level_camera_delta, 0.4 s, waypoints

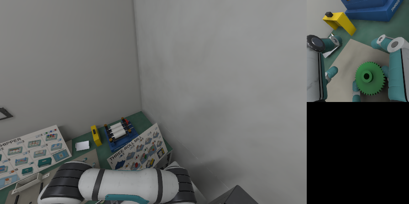R -485 830 312, -5 45 89, 3 89 -45, 105, tips 0 -61 147, 51 -17 146, 38 46 147, -39 46 147, -51 -17 146. Base. Camera 905, 0 60 80, 100 0 0

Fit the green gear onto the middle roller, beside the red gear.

R500480500500500500491t500500500i506498501m494504500r506505500l494498501 B500500500
